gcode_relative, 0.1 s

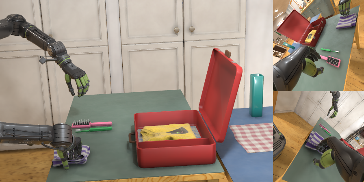R 458 -210 32, 0 28 -96, 0 96 28, 34, tips 15 22 124, 21 71 125, 4 71 125, -13 72 121, -28 74 110. L 456 255 145, 8 -1 -100, -75 66 -6, 30, tips 15 -24 124, 21 -69 125, 4 -70 125, -12 -70 122, -28 -72 109. Base. Camera 677 -1596 672, 2 96 -28, 100 -4 -5

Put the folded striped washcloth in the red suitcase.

T1 G91 G1 X-0.1 Y-4.1 Z-0.2 A-1.5 B0.1 C0.0 S34.8
T2 G91 G1 X0.0 Y0.0 Z0.0 A0.0 B0.0 C0.0 S30.5
